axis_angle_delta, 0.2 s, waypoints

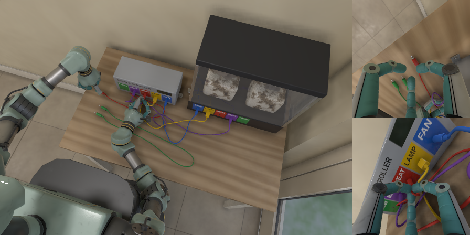R 591 8 42, 98 -5 -18, -18 1 -98, 1, tips 0 -8 133, 8 5 134, -7 5 133. L 570 240 57, 0 0 -100, 100 -6 0, 24, tips 0 20 133, 17 -10 133, -17 -9 132. Base. Camera 138 -257 1101, 36 8 -93, 29 -96 4

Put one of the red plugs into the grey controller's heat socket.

right position: 1.3 -0.1 -0.1; rotation: -0.28 0.95 -0.14 0.3; gripper: 0.9; thumb: 0.0 1.6 -1.3; index: -2.1 -1.2 -2.0; middle: 2.0 -1.2 -1.9
left position: 0.0 0.0 0.0; gripper: 2.3; thumb: 0.0 0.0 0.0; index: 0.0 0.1 0.0; middle: 0.0 0.0 0.0
base: 0.0 0.0 0.0
